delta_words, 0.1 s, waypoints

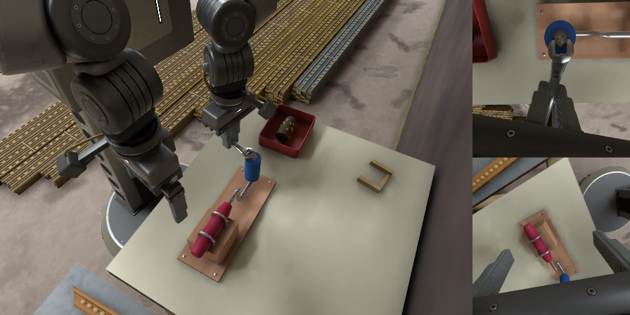R -129 448 281, 0 100 0, -72 0 70, 110. L -13 557 485, 0 100 0, -69 0 -72, 12. Base. Camera 682, 0 79 62, 100 0 0

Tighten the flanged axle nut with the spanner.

R right 0 tipaway 0 L right 1 tipaway 0 close 12 B501500500
